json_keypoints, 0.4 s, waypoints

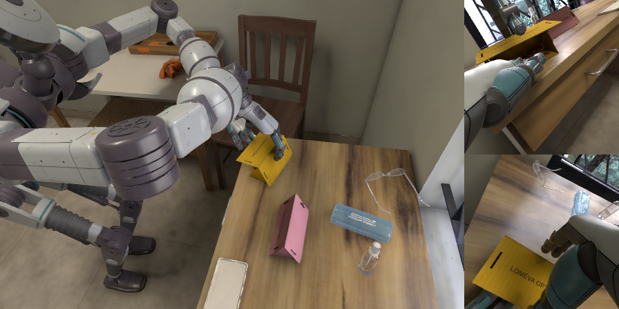R 738 59 841, -12 7 -99, 86 -48 -14, 111, tips 22 -5 154, 29 124 155, 6 128 155. L 655 159 706, 7 -33 -94, -71 65 -28, 35, tips 73 -128 91, 37 -178 119, 6 -190 125. Base. Camera 766 -667 1548, -12 69 -71, 99 8 -10
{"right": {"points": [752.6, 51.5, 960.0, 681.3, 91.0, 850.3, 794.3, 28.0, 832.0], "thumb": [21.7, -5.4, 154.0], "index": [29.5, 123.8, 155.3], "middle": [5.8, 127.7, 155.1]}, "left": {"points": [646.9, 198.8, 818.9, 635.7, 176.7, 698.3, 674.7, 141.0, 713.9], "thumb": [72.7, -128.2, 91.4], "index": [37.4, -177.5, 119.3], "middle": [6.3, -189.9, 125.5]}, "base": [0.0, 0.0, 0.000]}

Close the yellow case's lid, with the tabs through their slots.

{"right": {"points": [769.6, 39.9, 974.1, 702.0, 78.2, 863.2, 810.5, 17.8, 846.9], "thumb": [21.5, -5.0, 153.7], "index": [29.5, 120.1, 154.1], "middle": [5.8, 120.5, 153.9]}, "left": {"points": [652.3, 193.6, 808.5, 638.8, 171.3, 689.7, 667.4, 145.2, 697.9], "thumb": [72.3, -128.5, 91.3], "index": [37.3, -176.7, 119.4], "middle": [2.3, -170.9, 142.5]}}
